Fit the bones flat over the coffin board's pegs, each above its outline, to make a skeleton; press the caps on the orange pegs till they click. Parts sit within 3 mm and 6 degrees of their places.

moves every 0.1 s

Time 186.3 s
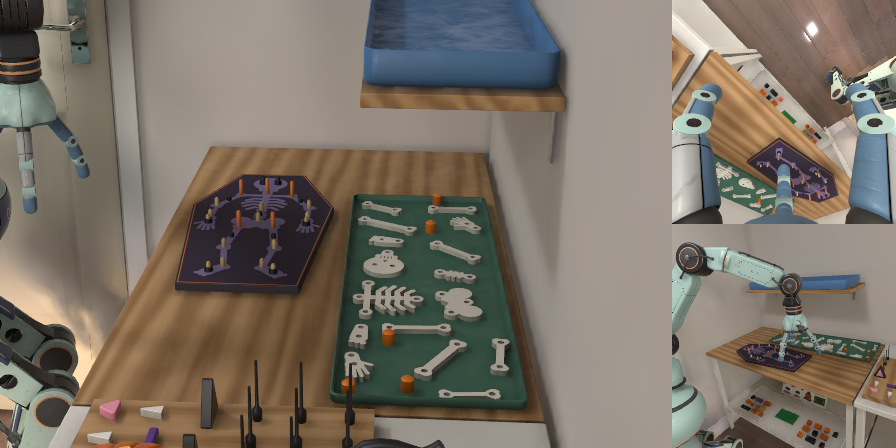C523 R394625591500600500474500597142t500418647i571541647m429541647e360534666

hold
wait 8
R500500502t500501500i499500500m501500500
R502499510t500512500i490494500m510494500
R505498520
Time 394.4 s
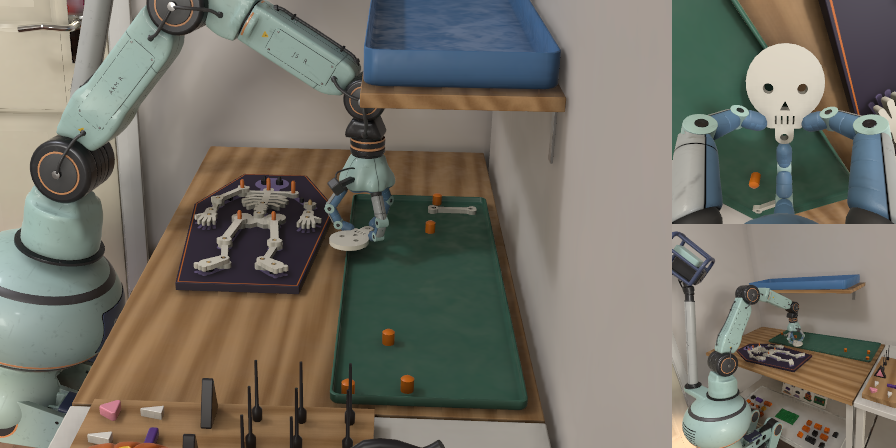C523 R513677671500600500465500594037t500472633i524515633m481511630e436578689

R483494522500527500500
R482494522500527500500
R483495522500527501500t500507497m501500500
R483496522500527501500
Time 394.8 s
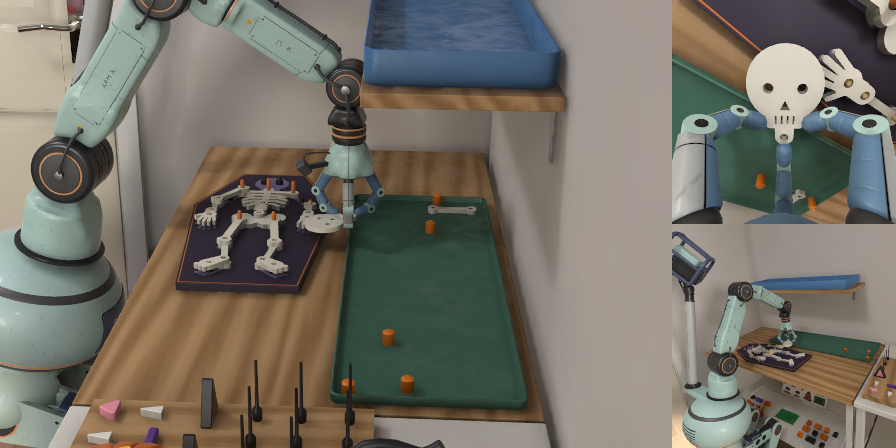C523 R506674681500600499506501600036t500472633i524515633m481511630e429573692

R483495522500527500500
R483494522500526500500
R483495521500526500500
R483497521500527500500i495491496
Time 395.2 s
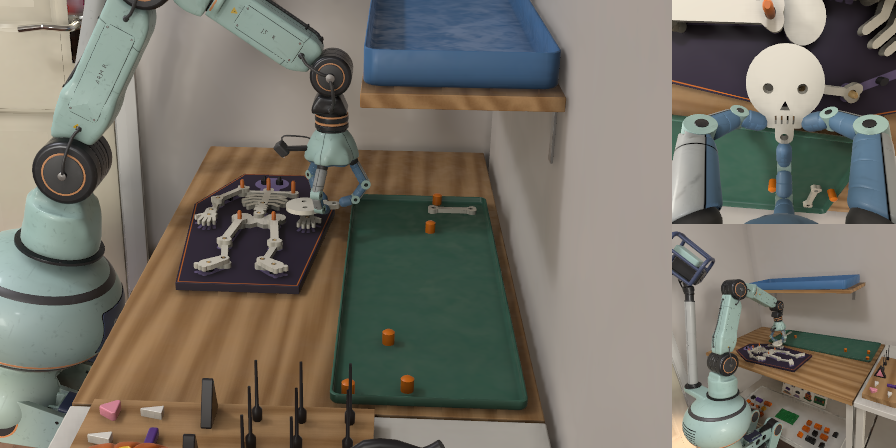C523 R498672690501600499545501589036t500472633i524515633m482511630e421569695

R483499522501527501500
R483499522501527501500
R483498521500527500500
R482497522500527500500
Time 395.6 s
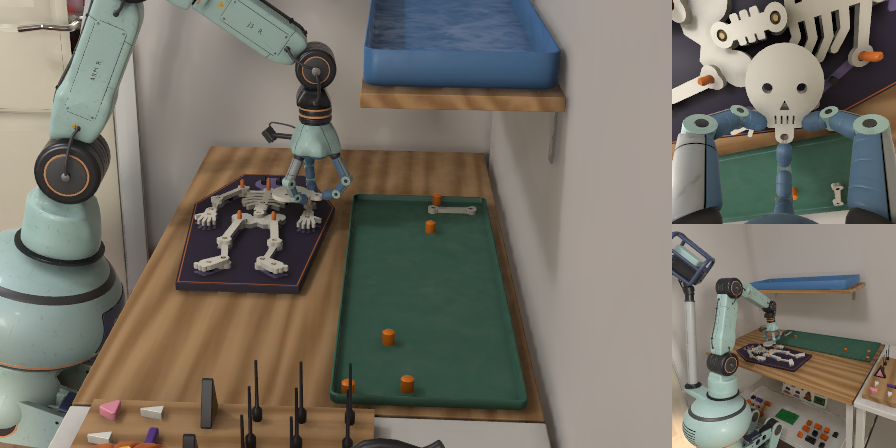C523 R490672700500600499577500564037t500472633i525515633m482511630e414566696

R483497522500527500500
R484497522500527500500
R483498522500527500500
R483498521500526500500
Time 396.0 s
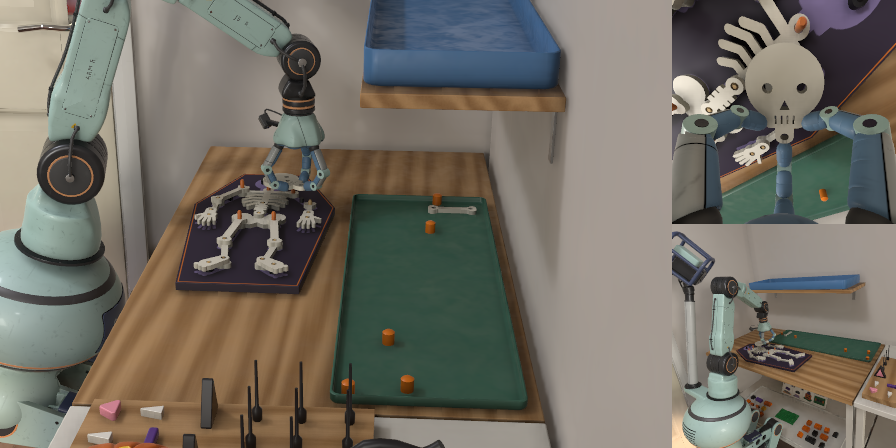C523 R482670709501600498596500528037t500472633i525515633m482511630e408564696

R483498521500527500500
R483498522501527500500
R482499522501527500500
R483499522500527500500
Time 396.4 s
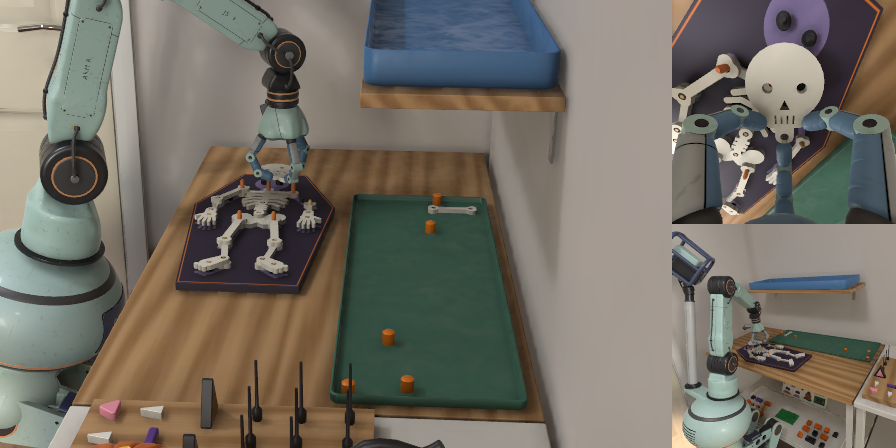C523 R475670719501600498599499488037t500472633i525515633m482511630e404563695

R483500521500526501500
R485501519500524500500
R489503514500519500500
R492505510501512500500
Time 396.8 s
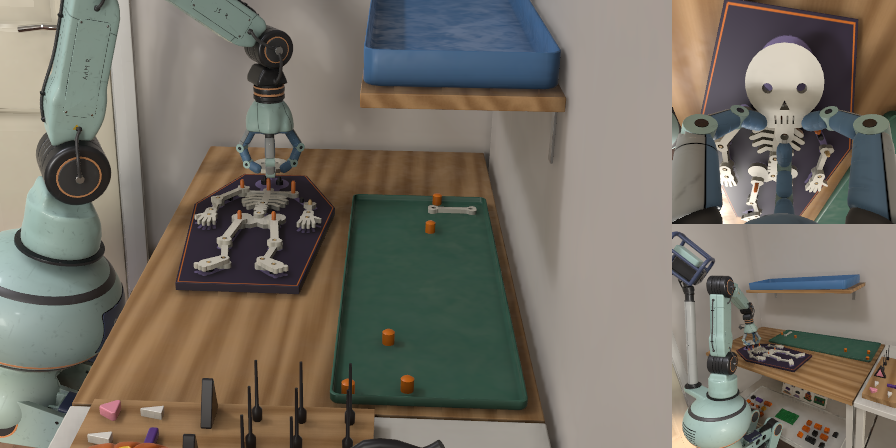C523 R468670727500600498589499454037t500472633i525515633m482511630e402563695

R496504505501506500500
R499501502
hold
hold
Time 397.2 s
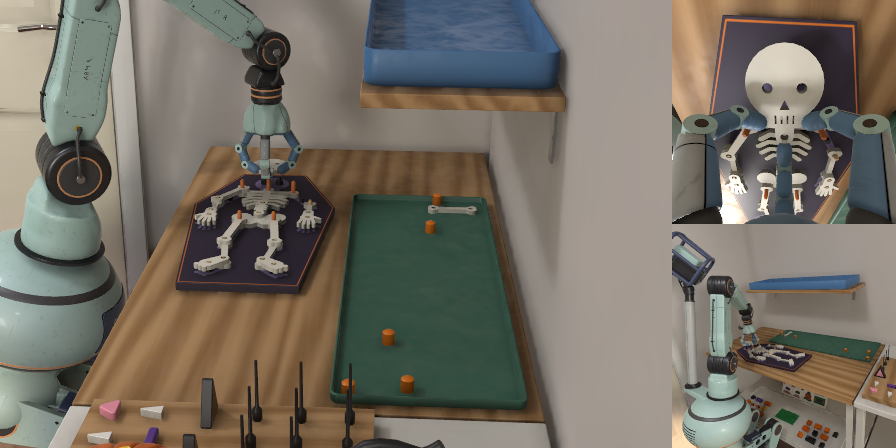C523 R467671728500600498586499449037t500472633i525515633m482511630e402563695

R501501499501502500500
R502501499502505501500
R501502499m499499500
R500504500
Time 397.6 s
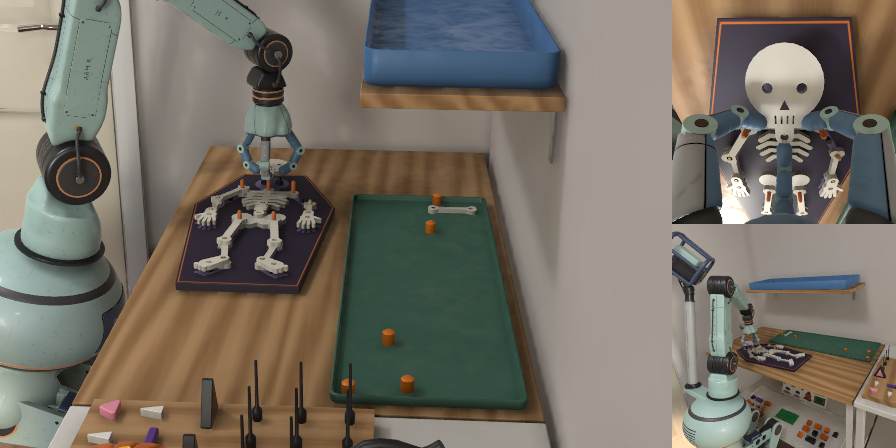C523 R468672728499600500584501445037t500472633i525515633m482511630e403563695

R500506500
R500508500m501500500
R500508500
R500509500
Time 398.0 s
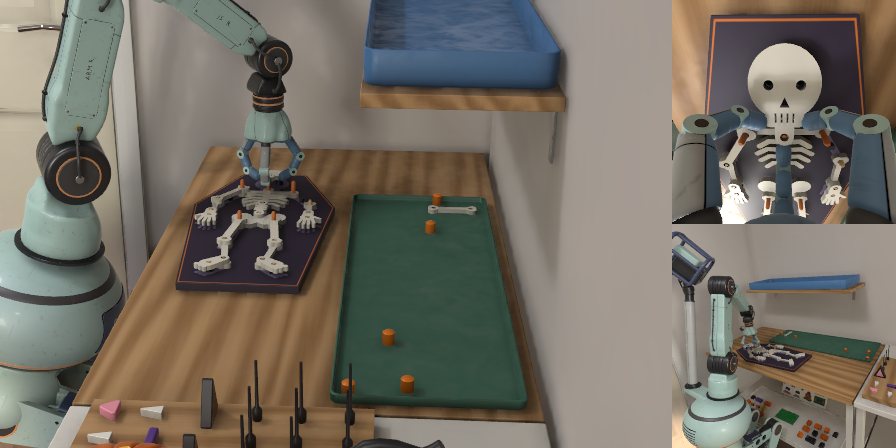C523 R468675728499600500584501445037t500472633i525515633m482510630e405563696

R500509500
R500508500
R500505500
hold
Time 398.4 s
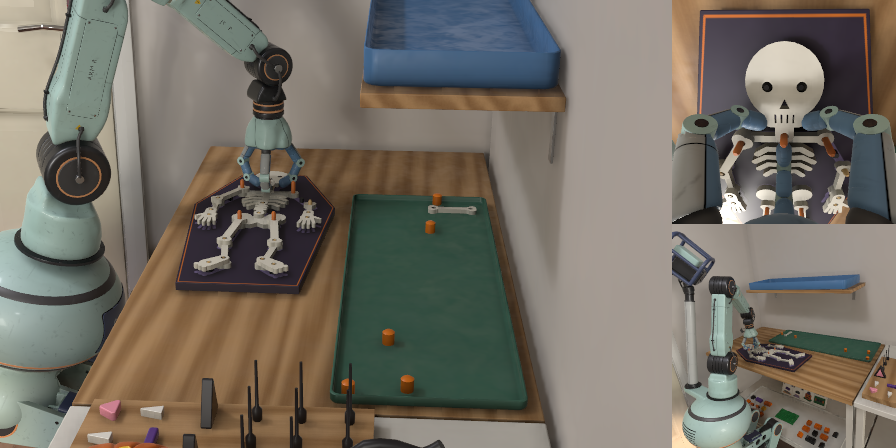C523 R468678728499600500584501445036t500472633i525515633m482510630e406564697

hold
hold
Rt500503499i497496499
Rt500499500i500500501
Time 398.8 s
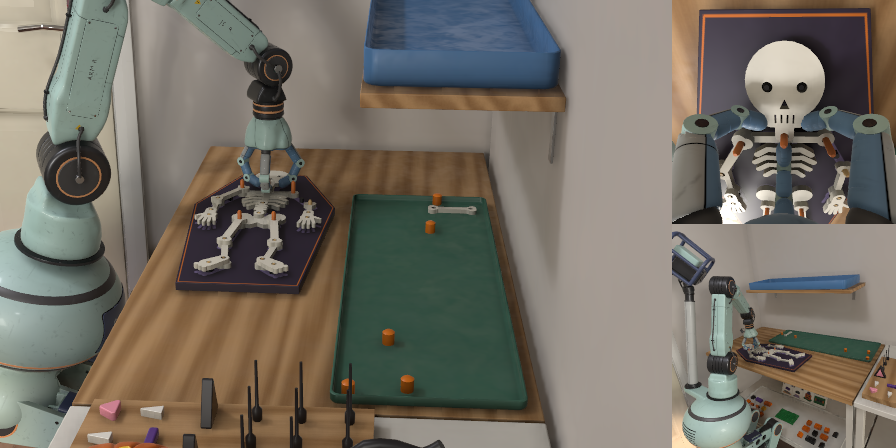C523 R468678728499600500584501445036t500472633i525514632m482510630e406564697

Rt500498500i502501501m498501500
Rt500496500i504502501m496502500
Rt500496500i504502502m495503500
hold
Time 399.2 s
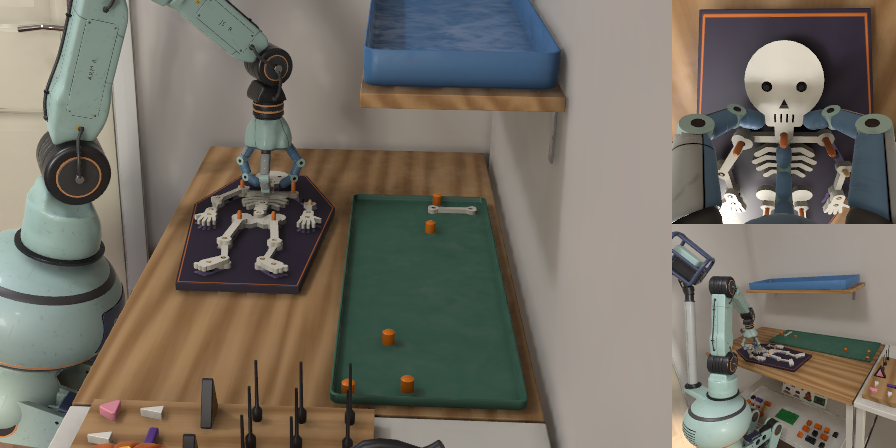C523 R468678728499600500584501445043t500468633i528516634m479512630e406564697

R500498500t500499500i500500499m495503502
R500494500m496503502
R500488500t500501499m496502502
R501483500
